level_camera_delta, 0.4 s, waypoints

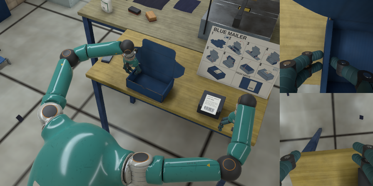R 435 1112 680, -1 100 0, -86 -1 51, 94, tips 0 -56 146, 12 55 147, -12 55 147. L -51 1105 1087, 10 98 19, 88 0 -47, 11, tips 0 14 145, 12 -13 146, -12 -14 145. Base. Camera 1976, -1 77 64, 100 1 0

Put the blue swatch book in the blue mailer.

R500505500500500500501t500500500i500500500m500500500 L466461506497451496567t500537500i500463500m500464501 B500500500
